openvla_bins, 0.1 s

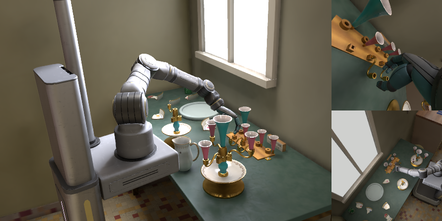R 282 92 1479, 1 100 7, 98 1 -22, 32, tips 12 17 104, 20 61 105, 5 62 106. Base. Camera 761, -7 -92 -38

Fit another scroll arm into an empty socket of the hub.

128 128 128 127 127 128 102 128 128 128 128 128 128 128 128 128 128 128 128
